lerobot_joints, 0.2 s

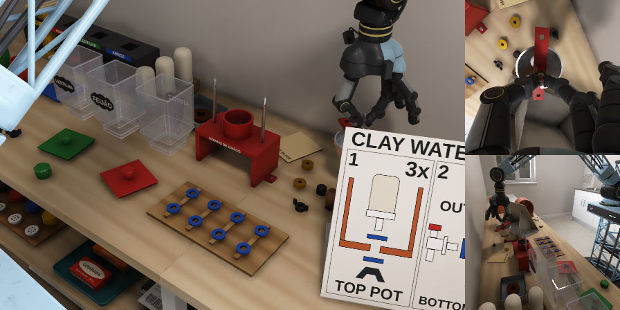R joints -2 47 -16 78 12 52 20, 870 -111 188, 7 -5 -100, 82 -57 8, 2, tips 0 -16 175, 30 98 175, 0 10 178, -30 94 176. Torso joints 493. Camera 22 -457 728, 62 51 -59, 64 -76 2
{"j1.pos": -2.5, "j2.pos": 47.3, "j3.pos": -15.8, "j4.pos": 77.8, "j5.pos": 11.9, "j6.pos": 52.4, "j7.pos": 19.9, "grip.pos": 1, "thumb_x.pos": 0.0, "thumb_y.pos": -15.9, "thumb_z.pos": 174.9, "index_x.pos": 30.3, "index_y.pos": 98.3, "index_z.pos": 175.2, "middle_x.pos": 0.0, "middle_y.pos": 9.5, "middle_z.pos": 177.8, "ring_x.pos": -30.3, "ring_y.pos": 94.1, "ring_z.pos": 176.0, "t1.pos": 493.1}

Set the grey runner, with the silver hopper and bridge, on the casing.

{"j1.pos": -3.7, "j2.pos": 45.0, "j3.pos": -16.3, "j4.pos": 76.9, "j5.pos": 11.2, "j6.pos": 55.7, "j7.pos": 21.3, "grip.pos": 0, "thumb_x.pos": 0.0, "thumb_y.pos": 8.8, "thumb_z.pos": 161.9, "index_x.pos": 30.3, "index_y.pos": 98.8, "index_z.pos": 174.9, "middle_x.pos": 0.0, "middle_y.pos": -30.8, "middle_z.pos": 151.4, "ring_x.pos": -30.3, "ring_y.pos": 94.2, "ring_z.pos": 175.9, "t1.pos": 493.4}
